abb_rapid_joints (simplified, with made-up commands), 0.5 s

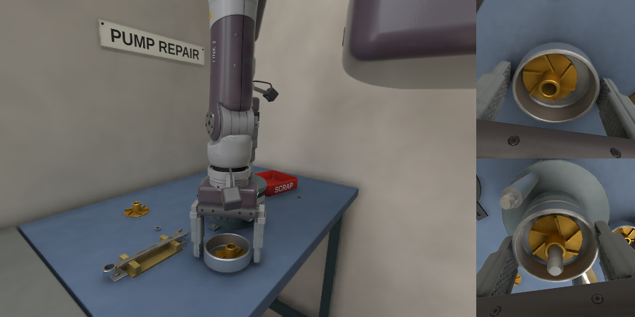R joints -32 58 -3 112 -1 12 -42, 385 10 163, 1 0 -100, -96 27 -1, 82. L joints -11 34 89 57 -15 1 -34, 295 144 20, -1 0 -100, 86 50 0, 94. Torso joints 855. Base. Camera 56 447 276, 58 -79 -23, -80 -60 3
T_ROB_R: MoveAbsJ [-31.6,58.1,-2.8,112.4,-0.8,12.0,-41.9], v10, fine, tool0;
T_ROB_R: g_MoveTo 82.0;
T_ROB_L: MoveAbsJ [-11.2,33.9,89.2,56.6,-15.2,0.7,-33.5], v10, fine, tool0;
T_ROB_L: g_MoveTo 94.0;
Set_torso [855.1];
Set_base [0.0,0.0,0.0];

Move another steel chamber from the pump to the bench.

T_ROB_R: MoveAbsJ [-31.2,46.1,-4.7,118.4,-0.6,19.8,-42.6], v150, fine, tool0;
T_ROB_R: g_MoveTo 69.0;
T_ROB_L: MoveAbsJ [-11.2,27.4,90.3,61.2,-15.3,1.0,-33.4], v60, fine, tool0;
Set_base [0.1,0.0,0.0];
